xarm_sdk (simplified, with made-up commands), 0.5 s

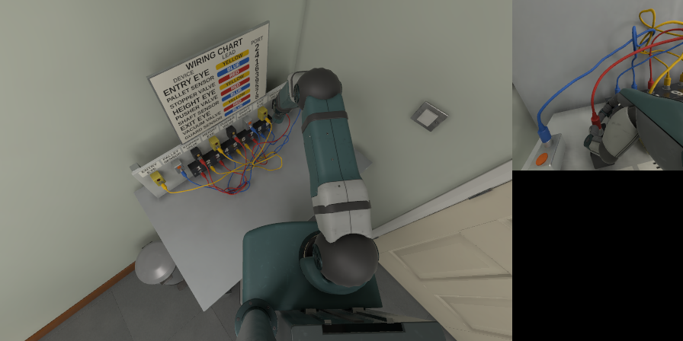R 765 34 146, 90 -17 -40, -33 31 -89, 3, tips 21 34 106, 19 58 108, 7 45 63. Camera 2 169 942, 47 -1 -88, -2 -100 0
arm.set_servo_cartesian([764.7, 34.1, 145.5, -114.0, 12.8, -106.6])
arm.set_gripper_position(24)
arm.move_thumb(20.6, 33.8, 106.1)
arm.move_index(18.5, 58.3, 107.6)
arm.move_middle(6.6, 44.7, 62.8)

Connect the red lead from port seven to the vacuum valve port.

arm.set_servo_cartesian([765.9, 34.3, 148.7, -113.5, 13.0, -106.9])
arm.set_gripper_position(78)
arm.move_thumb(20.8, 28.8, 107.2)
arm.move_index(17.8, 62.6, 108.0)
arm.move_middle(6.6, 44.7, 62.7)
